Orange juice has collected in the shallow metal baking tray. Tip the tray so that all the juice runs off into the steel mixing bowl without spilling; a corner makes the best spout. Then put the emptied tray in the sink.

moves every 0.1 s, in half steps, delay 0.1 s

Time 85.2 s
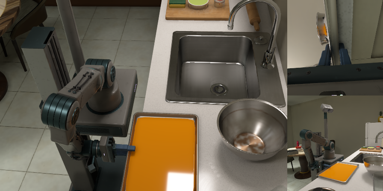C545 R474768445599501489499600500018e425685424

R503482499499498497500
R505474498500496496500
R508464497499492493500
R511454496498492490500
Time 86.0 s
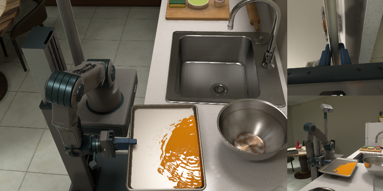C545 R478754444600502501498600500018e432666435

R516442499500488491500
R516444499500490491500
R517446502500490491500
R518448504499488493500
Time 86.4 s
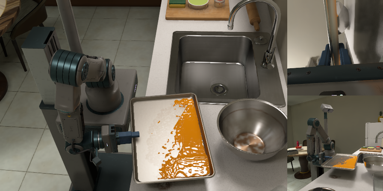C545 R481742444600501509499600501018e436655444

R521452508499486493500
R522456509499488493500
R526460511500488491500
R527464513501488494500
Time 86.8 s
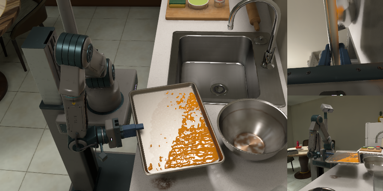C545 R486734446598502519498600500018e440647453

R530470517501488494500
R531474518501488494500
R535478519501488494500
R537482520503488495500
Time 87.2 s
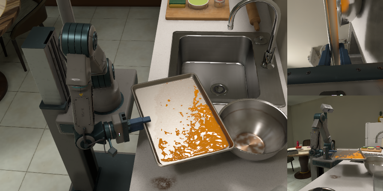C545 R493729450596503528497600500018e444643459

R536488522503488495500
R536490522503488495500
R538492523503488495500
R540496524503488495500
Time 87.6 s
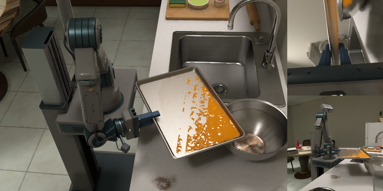C545 R501728455593504537495600501018e448642461

R537498520503488495500
R534498517503488495500
R528498516503490495500
R525498512503492495500
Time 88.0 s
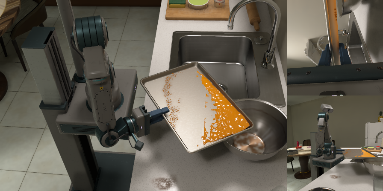C545 R509728459589505545494600501018e452642462

R520498510504494493500
R514498507504496493500
R509496504
R505494503503498490500
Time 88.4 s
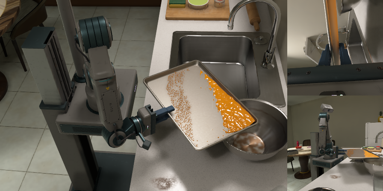C545 R512729460588506548493600501018e454642462

hold
R500496500504498491500
R500496500504500491500
hold
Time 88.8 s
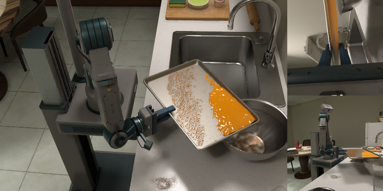C545 R513729461587503549495600502018e455644460

hold
hold
hold
R499494502
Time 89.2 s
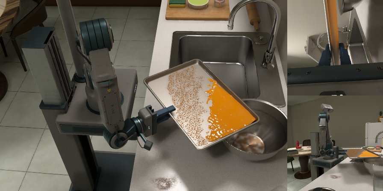C545 R513729461587503548495600502018e455644460

R499492502
hold
R499494502503500490500
hold
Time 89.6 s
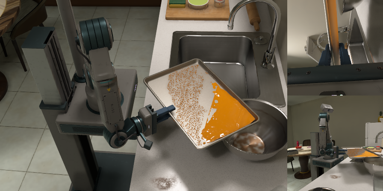C545 R513729461587503548496600502018e455644460

hold
hold
hold
hold
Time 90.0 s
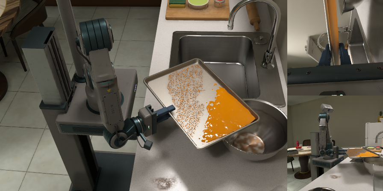C545 R513729461588502548496600502018e455644460

hold
hold
hold
hold
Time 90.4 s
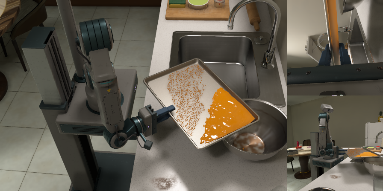C545 R513729461587502548496600502018e455644460

hold
hold
hold
hold
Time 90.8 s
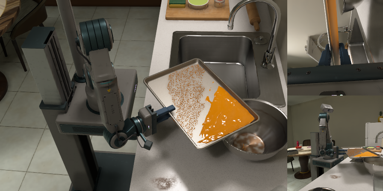C545 R513729461587502548496600502018e455644460

hold
hold
hold
hold
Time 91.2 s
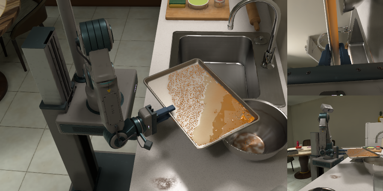C545 R513729461588502548497600502018e455644460

hold
hold
hold
hold
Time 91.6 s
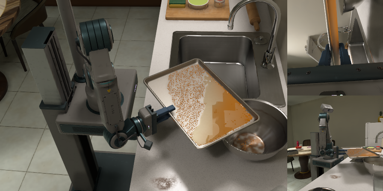C545 R513729461588502548497600502018e455644460

hold
R500494500504500495500
hold
hold
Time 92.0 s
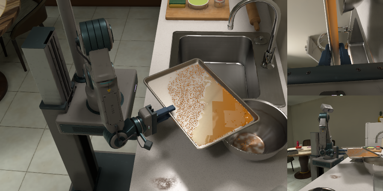C545 R513729461588503548495600503018e455643460

hold
R498496499502500492500
hold
hold
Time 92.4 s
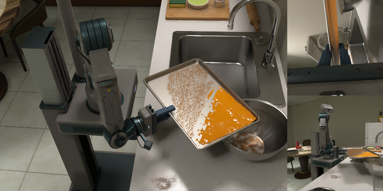C545 R513729461588503548496600502018e455644460

hold
hold
hold
R499492502
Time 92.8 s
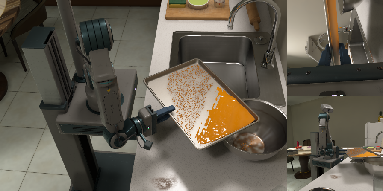C545 R513729461588502548496600502018e455644460

R499488502503500495500
R499486502503500495500
R500488500503500495500
R500488500504500495500
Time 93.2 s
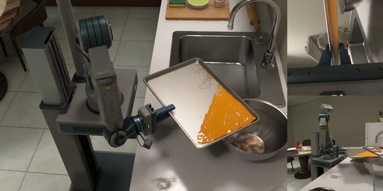C545 R513727461588504548495600502018e454642462

R500488500
R502488501503498495500
R502488501502498496500
R500486500502500496500
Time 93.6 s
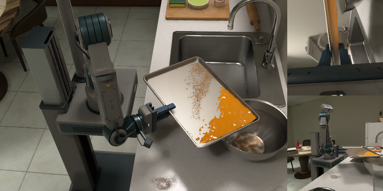C545 R513726461587506549492600503018e454641464

R500486500503502495500
R500488500505500494500
R500488500504500495500
R500488500
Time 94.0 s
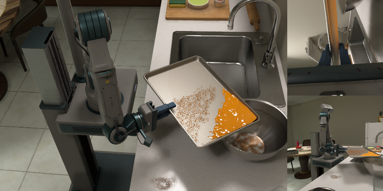C545 R513724460587507549490599504018e453639467

R499488502503500495500
R500488500
R500488500503500495500
R500488500503500495500
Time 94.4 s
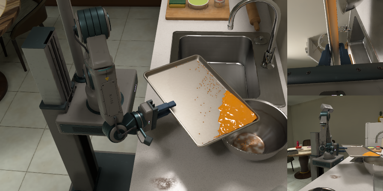C545 R513723460587508549489599504018e453638469

R500488500504500495500
R500488500
R502490501503500495500
R502490501502500496500
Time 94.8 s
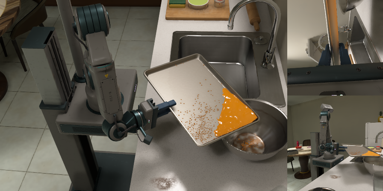C545 R513721460587509549487599505018e452637471

R500488500
R500488500503500495500
R500488500504500495500
R502488501
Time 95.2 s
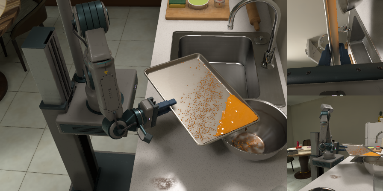C545 R513720460587511548484599505018e452636473

R502488501504500495500
R500488500
R500488500504498497500
R502486501
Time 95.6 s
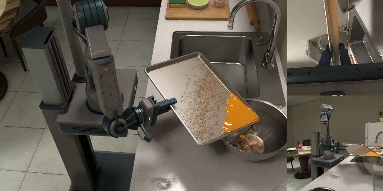C545 R514719460586513549482598506018e451635475

R502486501504500497500
R503484499
R501484498504500497500
R503484499504500497500
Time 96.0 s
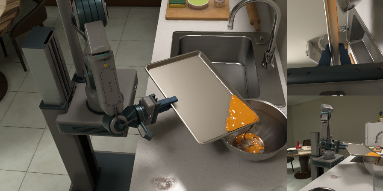C545 R514716460586515549479598507018e450634478

R503482499504500500500
R504480500504500500500
R504480500504500500500
R505480498504500500500
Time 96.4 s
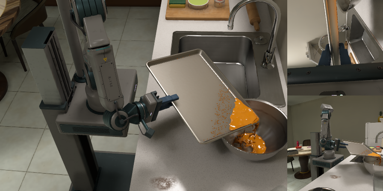C545 R515713460585519549474596509018e449633482

R505480498504500500500
R505480498504500500500
R505478498504500502500
R505478498504500502500
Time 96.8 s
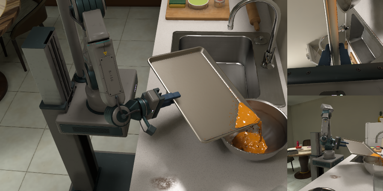C545 R517710459584523549469594510018e448631487

R507480499504500502500
R507480499504500502500
R507478499505500503500
R507478499505500503500
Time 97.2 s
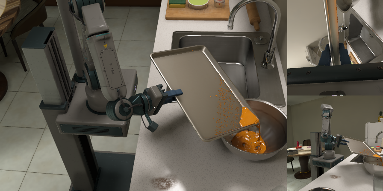C545 R518706459582527550463592511018e447630491

R510478498504500502500
R510478498503500504500
R510476498503498504500
R512476499503498504500
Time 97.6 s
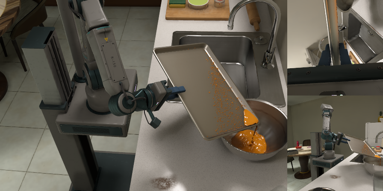C545 R520702459580533550456589511018e447630494

R513478500503500504500
R513478500502500505500
R513476500500498504500
R515474501499498506500
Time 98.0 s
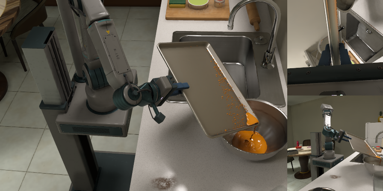C545 R523699459577540551449586510018e446629497

R518472500499498506500
R519470503500498509500
R521468502500498509500
R523466503497498510500
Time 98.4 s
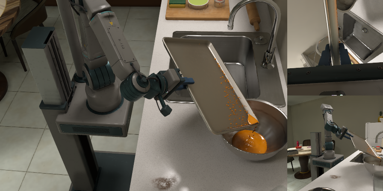C545 R528693459571549551440580507018e446629500

R524464505497498510500
R524466505497498510500
R527468504498498508500
R527470504498498508500
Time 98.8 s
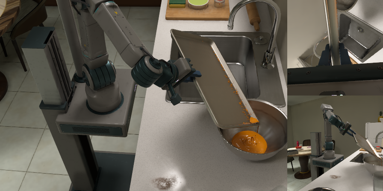C545 R533687460564559549431573503018e446629501

R526470506497498510500
R524472505497498510500
R524474505499498506500
R522478504500498504500
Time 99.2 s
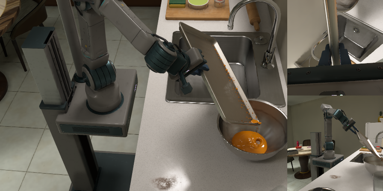C545 R538682461557567548424565499018e448629500

R520480505499498506500
R518482504500498504500
R514486503501498503500
R510488503500500500500
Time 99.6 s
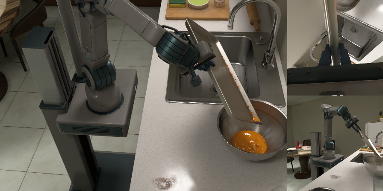C545 R542679462552571547420560497018e451629498

R505490503500500500500
hold
R500496500
R501498498504500497500
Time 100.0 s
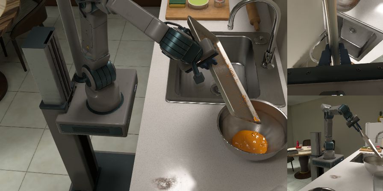C545 R543678462551572546420559496018e451629498

R500496500
R499496502503500499500
hold
hold
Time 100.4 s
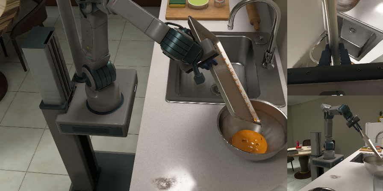C545 R543678462550573546419558496018e451629497

R498494499
hold
hold
R500496500
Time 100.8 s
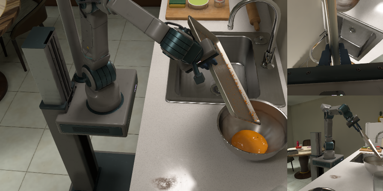C545 R543678462550573546419558496018e451629497

hold
hold
hold
hold
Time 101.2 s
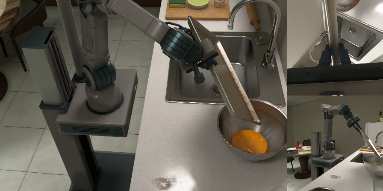C545 R543678462550573546419558496018e451629497

hold
hold
hold
hold
